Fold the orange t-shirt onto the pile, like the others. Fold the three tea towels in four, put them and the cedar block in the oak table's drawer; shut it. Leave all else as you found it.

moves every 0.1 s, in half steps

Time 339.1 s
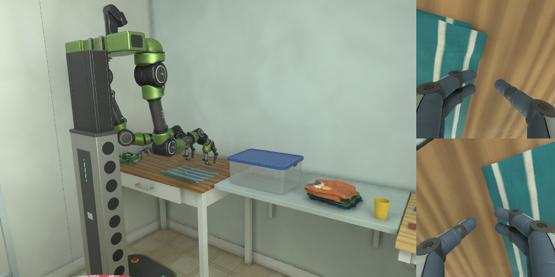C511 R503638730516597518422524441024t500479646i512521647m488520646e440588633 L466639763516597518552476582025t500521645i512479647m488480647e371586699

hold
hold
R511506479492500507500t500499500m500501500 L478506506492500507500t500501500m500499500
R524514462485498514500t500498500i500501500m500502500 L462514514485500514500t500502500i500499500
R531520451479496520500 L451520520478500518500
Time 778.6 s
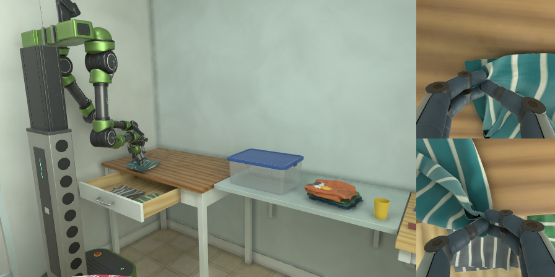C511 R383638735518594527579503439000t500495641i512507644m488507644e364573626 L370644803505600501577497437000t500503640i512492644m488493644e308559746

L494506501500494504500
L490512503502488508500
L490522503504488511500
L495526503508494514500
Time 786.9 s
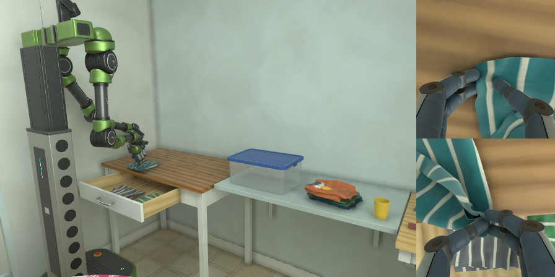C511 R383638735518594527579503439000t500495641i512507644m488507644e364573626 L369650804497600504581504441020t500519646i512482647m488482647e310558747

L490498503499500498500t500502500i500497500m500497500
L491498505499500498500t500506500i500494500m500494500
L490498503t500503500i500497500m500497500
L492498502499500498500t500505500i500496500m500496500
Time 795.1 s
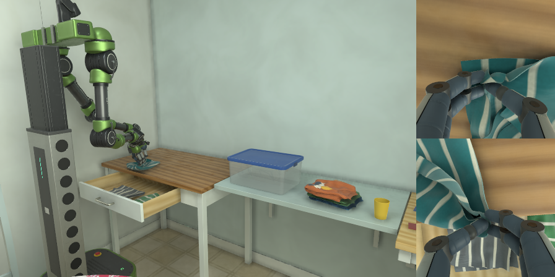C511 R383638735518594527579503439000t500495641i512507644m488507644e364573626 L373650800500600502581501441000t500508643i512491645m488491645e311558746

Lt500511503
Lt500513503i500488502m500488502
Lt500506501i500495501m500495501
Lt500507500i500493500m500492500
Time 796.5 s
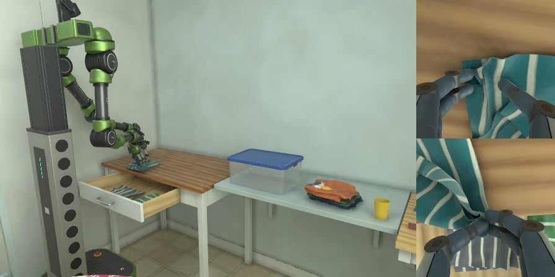C511 R383638735518594527579503439000t500495641i512507644m488507644e364573626 L373649800500600502581501441033t500526646i512475647m488476647e311558746

L487478505499500498500
L481486511497500495500t500499500i500502500m500501500
L479496515
L484504512497500495500i500501500
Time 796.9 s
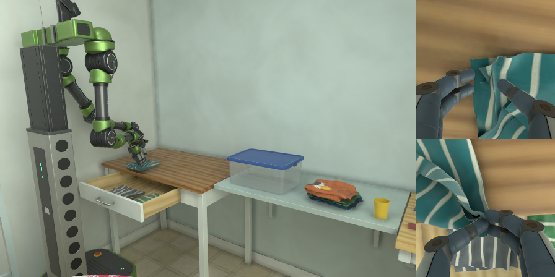C511 R383638735518594527579503439000t500495641i512507644m488507644e364573626 L370647802502600501581499441031t500525646i512477647m488477647e309559746

hold
hold
L499498498
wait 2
L513492490497510499500t500497499i500502499m500502499
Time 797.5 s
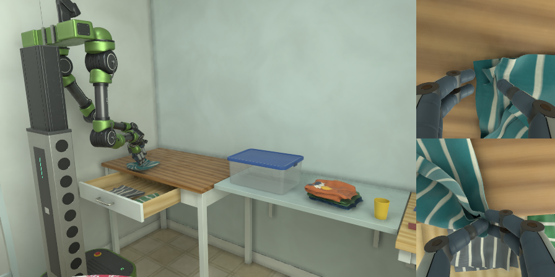C511 R383638735518594527579503439000t500495641i512507644m488507644e364573626 L369648803503600500581498441030t500524646i512477647m488477647e309559747

L526488485495518496500t500490497i500508498m500507498
L534492482494522494500t500498500i500501500m500501500
L529504483494518494500t500491497i500507498m500507498
L520514486499512498500t500502501i500500501m500500501
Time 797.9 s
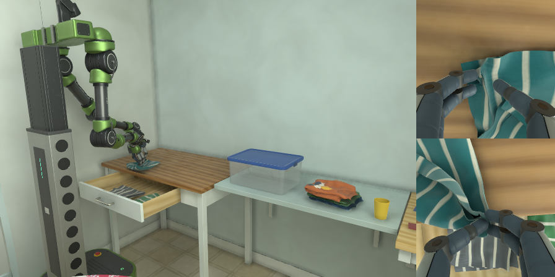C511 R383638735518594527579503439000t500495641i512507644m488507644e364573626 L374647801505600497574494433021t500519644i512481646m488480646e312555750

L510520489505506504500t500494498i500505499m500504499
L503518493507502508500t500504502i500498501m500499501
L501514497506500506500t500499500i500501500m500501500
Lt500502501i500499501m500499501
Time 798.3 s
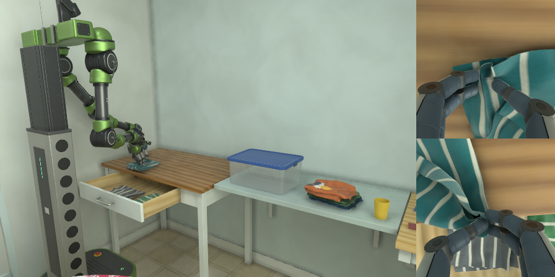C511 R383638735518594527579503439000t500495641i512507644m488507644e364573626 L375650800503600499573498431018t500518644i512483646m488482646e315554751

Lt500504501i500496501m500496501
L500500500t500508501i500493501m500493501
Lt500506501i500495500m500494501
Lt500508500i500492500m500492500
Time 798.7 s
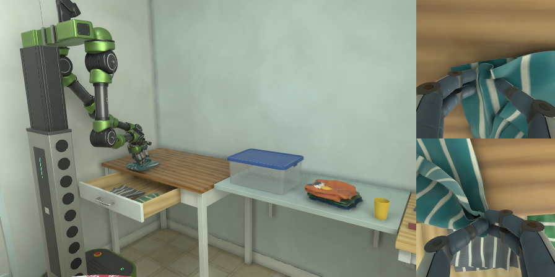C511 R383638735518594527579503439000t500495641i512507644m488507644e364573626 L375651800502600500573498431028t500523645i512478647m488478646e316553752

L498500501t500504500i500494500m500494500
Lt500507500i500489500m500489500
L499498503t500504500i500492500
L501498502503500501500t500507500i500488500m500488500
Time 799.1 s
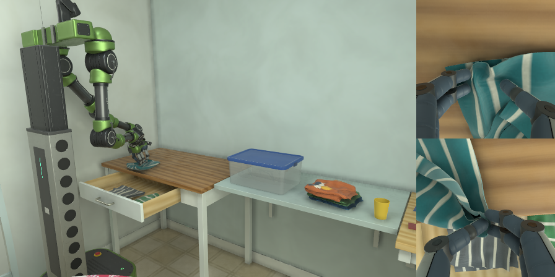C511 R383638735518594527579503439000t500495641i512507644m488507644e364573626 L376651800502600500573498431040t500529645i512472646m488471646e316552753

hold
L501498502t500507500i500489500m500488500
L498498501500500500500i500491500m500490500
L498498501t500505500i500492500m500491500
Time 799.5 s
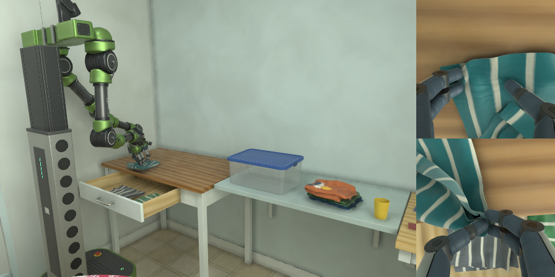C511 R383638735518594527579503439000t500495641i512507644m488507644e364573626 L376651801502600501573499431060t500537645i512459646m488459646e317552753

Lm500495500
Lt500498500i500498500
L499498498t500489499i500508500m500509500
L499490498t500479496i500517499m500518499
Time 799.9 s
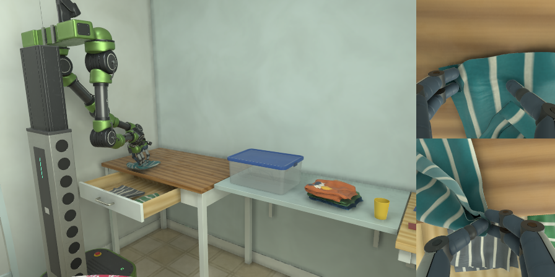C511 R383638735518594527579503439000t500495641i512507644m488507644e364573626 L376651801502600501573499431065t500538645i512455646m488455646e317551753

L498480497t500473492i500524497m500525497
L491472496499496498500t500475492i500524496m500523496
L486466497499492498500t500485495m500516497
L486474497t500521507i500491503m500491503
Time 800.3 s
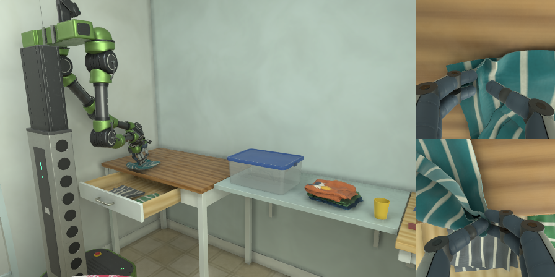C511 R383638735518595527579503439000t500495641i512507644m488507644e364573626 L375648801502600500573499432012t500509638i512480643m488480643e314555750

Lt500526508
Li500486503
hold
hold
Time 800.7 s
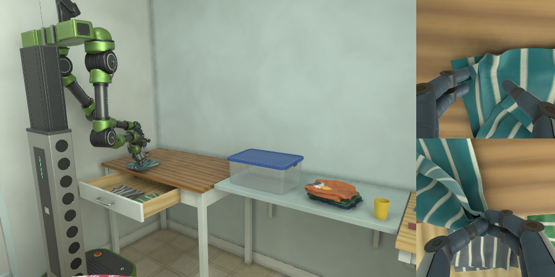C511 R383638735518594527579503439000t500495641i512507644m488507644e364573626 L374646801503600500575498434046t500532645i512469647m488469647e312557748

hold
L499496498500502500500t500499500i500501500m500501500
L495492496505512501500t500495500i500505500m500505500
L492488495509522504500t500491500i500509500m500510500
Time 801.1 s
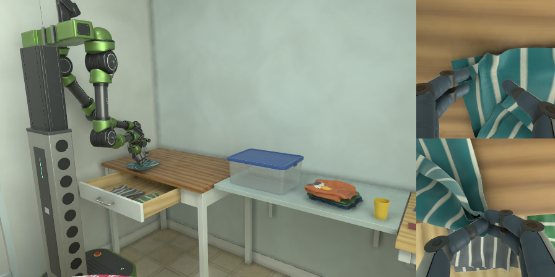C511 R383638735518594527579503439000t500495641i512507644m488507644e364573626 L374645801502600501573499432043t500530646i512470647m488471647e312557748

L490492494513530506500t500495500i500506500m500505500
L488498496516534507500t500495500i500505500m500506500
L489510497515532505500t500495500i500505500m500505500
L493520497514528503500t500496499i500503499m500503499
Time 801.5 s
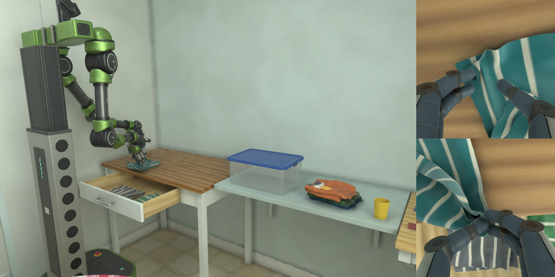C511 R383638735518594527579503439000t500495641i512507644m488507644e364573626 L372646801500600509559507420028t500523646i512477647m488478647e312558746

L497526499511518503500t500488496i500509497m500509497
L499528498509508504500t500496499i500503499m500503499
L499524498509502504500t500489497i500508498m500509498
L501518497508500505500t500501501i500500501m500500501
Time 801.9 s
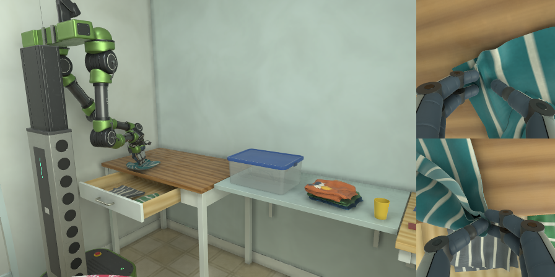C511 R383638735518595527579503439000t500495641i512507644m488507644e364573626 L372650801499599515555513417013t500514643i512484645m488485645e313557746

L501510497t500505502i500497502m500496502
Lt500510503i500493502m500492502
L498500501499500498500t500508502
L495502503495500496500t500509502i500496500m500496500
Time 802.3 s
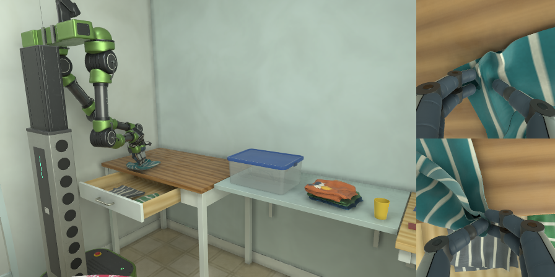C511 R383638735518594527579503439000t500495641i512507644m488507644e364573626 L372651801498599516554515417022t500518644i512479647m488479647e314557746

L493502504492500495500t500511502i500496500m500496500
L493504504492500495500t500512502
L493504504493500497500t500515501i500495500m500495500
L493504504493500497500i500497500
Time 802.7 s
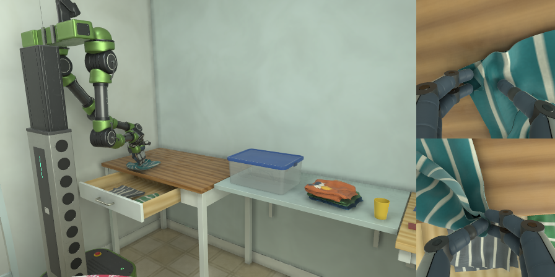C511 R383638735518594527579503439000t500495641i512507644m488507644e364573626 L371651803501599512555510417036t500527645i512474647m488474647e314556749

L493504504t500516501i500494500m500494500
L493504504496500498500t500514501
L490504503t500515500i500494500m500494500
L490504503497500499500t500513500i500495500m500494500
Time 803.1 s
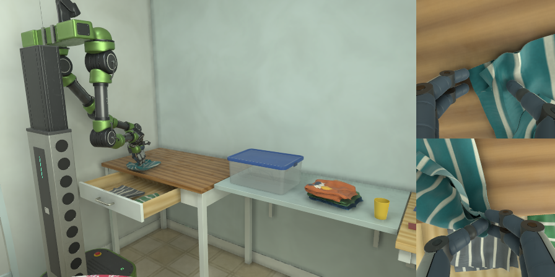C511 R383638735518594527579503439000t500495641i512507644m488507644e364573626 L371651804502600510555507417054t500540645i512468647m488469647e314554751

L490504503t500512500i500494500m500494500
L493504504t500510500i500493500m500493500
L495504503500500500500i500495500m500495500
L494504501500500500500t500504500
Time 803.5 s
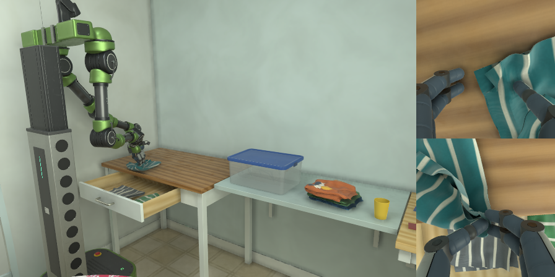C511 R383638735518594527579503439000t500495641i512507644m488507644e364573626 L370651805503600508555505416069t500548645i512462647m488462647e315552753

Lt500501501
L496502498500500500500t500499501
L498494497t500497501
L498484497t500495501
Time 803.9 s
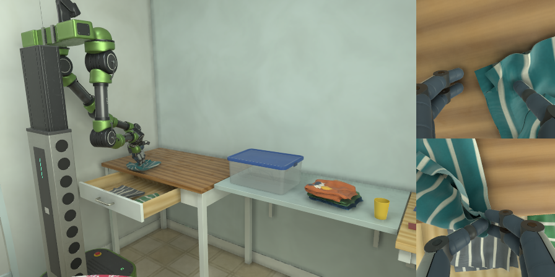C511 R383638735518594527579503439000t500495641i512507644m488507644e364573626 L370651805503600508555505416069t500547646i512461647m488461647e315552754

L500472500500500500500t500494501
L501462502t500494500
L501470502
L500482500
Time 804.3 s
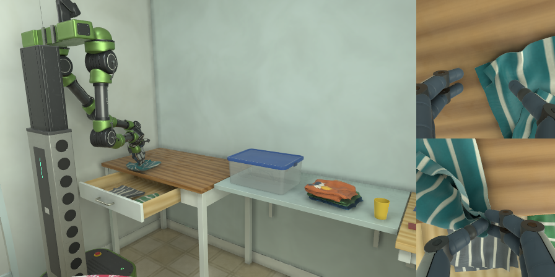C511 R383638735518594527579503439000t500495641i512507644m488507644e364573626 L370646806504600508555505416063t500541646i512461647m488461647e313555751

hold
hold
hold
L496498489497492499500t500497500i500502500m500502500
L489498478495484499500t500490498i500507499m500508499
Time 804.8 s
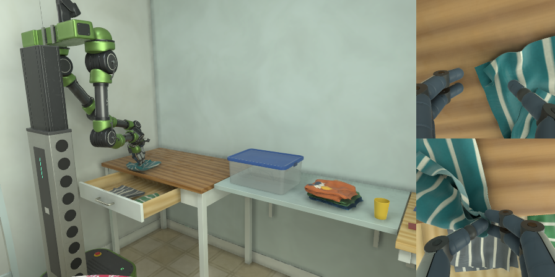C511 R383638735518595527579503439000t500495641i512507644m488507644e364573626 L370646805503600507556504417060t500539646i512462647m488462647e312555751

L487498470493476500500t500495500i500505500m500505500
L487498470493474500500t500495500i500505500m500505500
L489498474494474501500t500496501i500504501m500504501
L490500476494474501500t500494499i500504499m500504499
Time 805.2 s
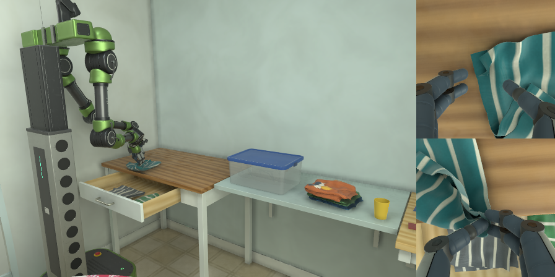C511 R383638735518594527579503439000t500495641i512507644m488507644e364573626 L368646801503600503567501426047t500532645i512468647m488468647e308560745

L493500481494474501500t500486497i500511498m500511498
L492502484493472500500t500495500i500505500m500505500
L496502489493472500500t500497501i500503501m500504501
L495504491493474500500t500502501m500499501
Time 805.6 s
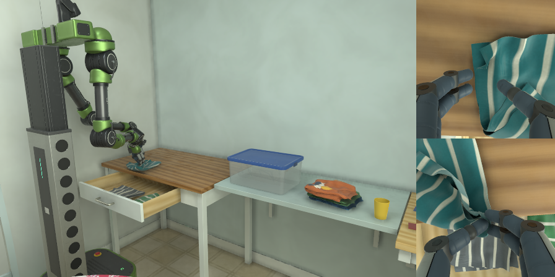C511 R383638735518595527579503439000t500495641i512507644m488507644e364573626 L367646798502600500578498438033t500525645i512474646m488475647e306562742

L497512495t500493499i500505499m500505499
L498522497t500499500i500503500m500502500
L498526497500496500500t500492498i500506498m500507498
L499524498t500503501i500500501m500500501
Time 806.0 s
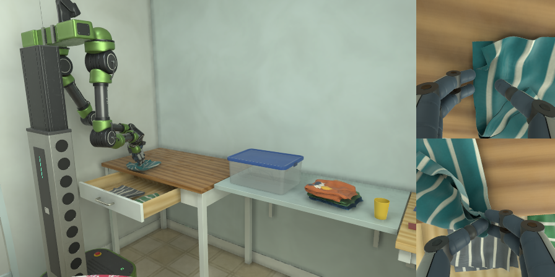C511 R383638735518594527579503439000t500495641i512507644m488507644e364573626 L366650798502600498582497442024t500520644i512479646m488479646e306562742

L499518498
L501514497m500498501
L501510497
hold
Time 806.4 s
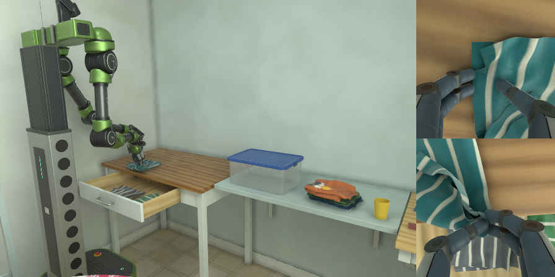C511 R383638735518594527579503439000t500495641i512507644m488507644e364573626 L367651798502600499582498443029t500523645i512477647m488477647e306561743

Lt500492498i500507498m500507498
L502506496t500484494i500513496m500514496
Lt500476489i500520493m500520493
L501502495t500479491i500518494m500517494
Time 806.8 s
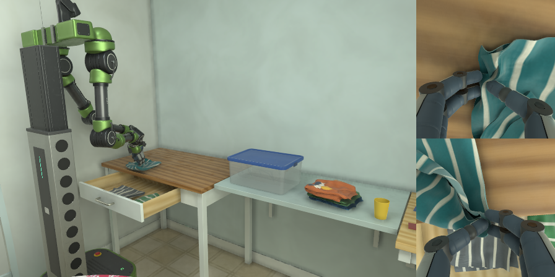C511 R383638735518595527579503439000t500495641i512507644m488507644e364573627 L367652798502600498582498443000t500507639i512489643m488491642e307561744

L501500495499500498500t500486494i500514495m500513496
L501498495i500512496
L501498495t500490496i500511496m500511496
L502498496499500498500t500489496m500512496
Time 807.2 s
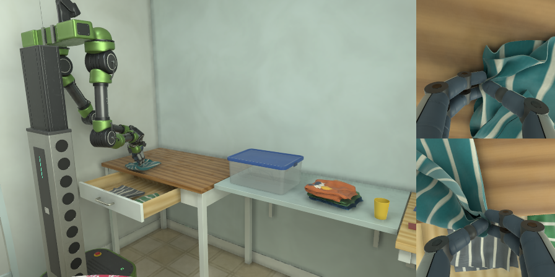C511 R383638735518594527579503439000t500495641i512507644m488507644e364573626 L367652797503600498582497443000t500505639i512493643m488492643e307561744

Li500511496m500512495
L502500496t500488494i500512495
L502498496499500498500t500487494i500513495m500514494
L504498495
L504498495
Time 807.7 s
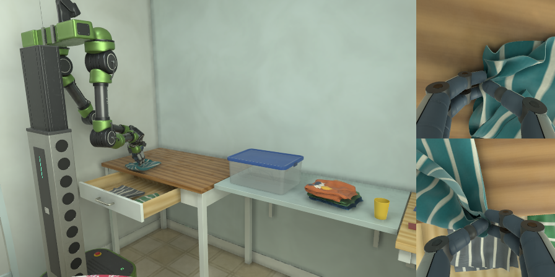C511 R383638735518594527579503439000t500495641i512507644m488507644e364573626 L368652797504600497582496443000t500504640i512493644m488492644e307561744

L502498496t500486493i500514494m500515493
hold
L501498497
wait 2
L499494498m500516493
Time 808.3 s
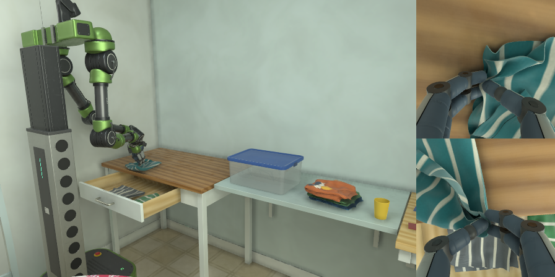C511 R383638735518594527579503439000t500495641i512507644m488507644e364573626 L369652796504600497582495443000t500504640i512493644m488492645e307561743

L498488497
L498480497
L499474498t500485492i500515493
L499466498
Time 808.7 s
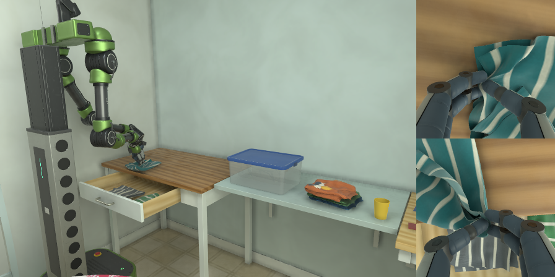C511 R383638735518594527579503439000t500495641i512507644m488507644e364573626 L369650796504600497582495443000t500504641i512493644m488493645e306562742

L500460500
L500468500
L499480498m500516492
hold
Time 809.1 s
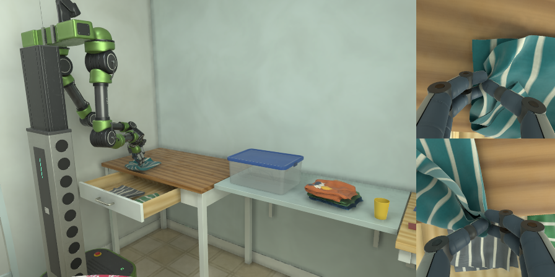C511 R383638735518594527579503439000t500495641i512507644m488507644e364573626 L369645796504600497582495443000t500504641i512494644m488493645e305563740

hold
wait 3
L497506499
L496512500
L496522500
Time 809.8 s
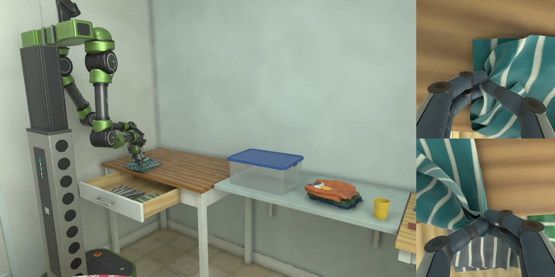C511 R383638735518594527579503439000t500495641i512507644m488507644e364573626 L368645796504600497582495443000t500504641i512494644m488493645e305563741

L497526499
L501526497
L501522497
L501514497t500490496i500510496m500511495
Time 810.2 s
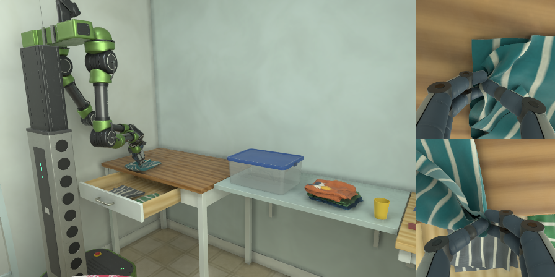C511 R383638735518594527579503439000t500495641i512507644m488507644e364573626 L368649796504600497582495443000t500504641i512494644m488493645e306562742

L499508498t500502501i500499500m500500499
L497502499t500511504i500492502m500493501
L495500503t500513505i500491502m500492502
L492500502t500515504i500489502m500490502
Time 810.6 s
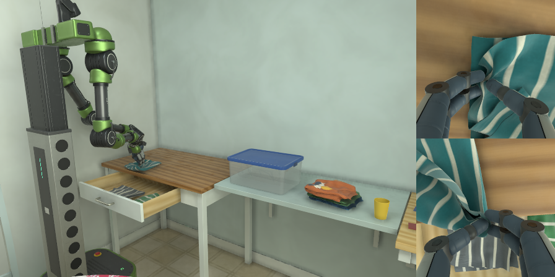C511 R383638735518594527579503439000t500495641i512507644m488507644e364573626 L368651797504600497582495443007t500512644i512489646m488488646e306561743

L492500502t500507502i500493501m500494501
L492498502t500506500i500493500m500494500
L492498502t500502500i500496500
L490498503t500505500i500493500m500494500
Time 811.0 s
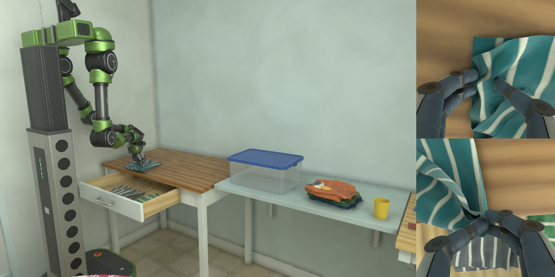C511 R383638735518594527579503439000t500495641i512507644m488507644e364573626 L367651797504600497582495443023t500521646i512481646m488480647e306561743

L492500502t500503500i500496500m500496500
L492500502t500505500i500496500m500496500
L494498501
L497488502
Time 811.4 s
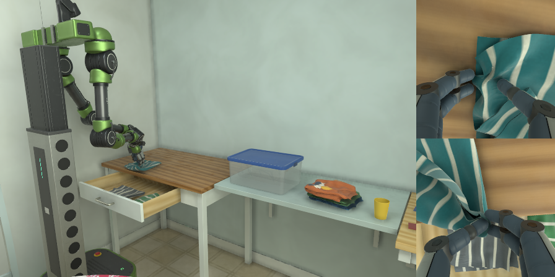C511 R383638735518594527579503439000t500495641i512507644m488507644e364573626 L366651798504600497582495443033t500526646i512476647m488476647e306561743

L500480500500502500500i500499500
L503468498504512500500
L508462498510522501500
L510462497513530502500
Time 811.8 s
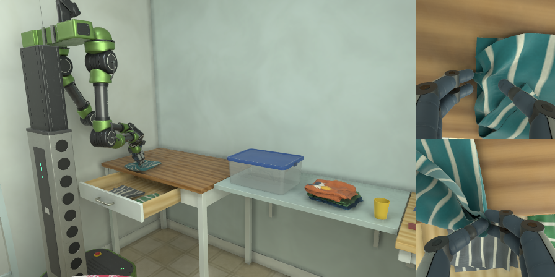C511 R383638735518594527579503439000t500495641i512507644m488507644e364573626 L366647798504600499579496439034t500527646i512475647m488475647e305562742

L512466497513532502500
L512476497510534501500
L511484498509534499500
L509488499509534499500
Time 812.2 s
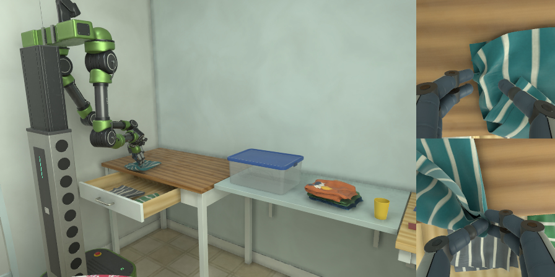C511 R383638735518594527579503439000t500495641i512507644m488507644e364573626 L368642798504600505566501425034t500527646i512475647m488475647e306562741

L507492500509536499500
L509492499509536499500
L507492500506536499500
L506494499506534499500
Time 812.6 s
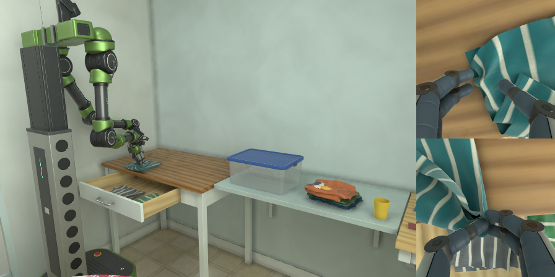C511 R383638735518594527579503439000t500495641i512507644m488507644e364573626 L370641799506599509549505413034t500527646i512475647m488475647e308561742

L506494499506534499500
L506496499509536499500
L506496499509536499500
L504496500509536499500
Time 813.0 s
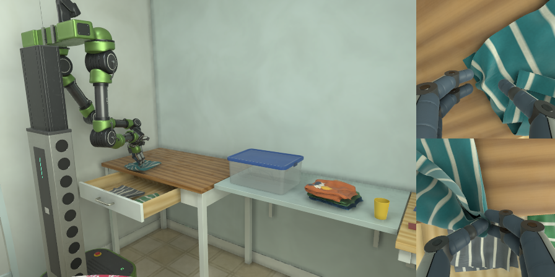C511 R383638735518594527579503439000t500495641i512507644m488507644e364573626 L371641799508599512531509405034t500527646i512475647m488475647e310560743

L504498500506534499500
L502498499504524500500
hold
hold
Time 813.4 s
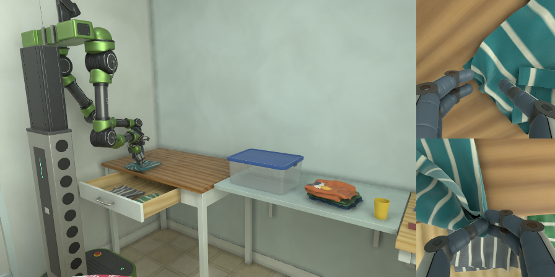C511 R383638735518594527579503439000t500495641i512507644m488507644e364573626 L372641799511599513516512402034t500527646i512475647m488475647e311559744

hold
hold
R497498495 L497498495 B502500500
R492498491 L492498491 B504500500
R489500486 L489498486 B508500500
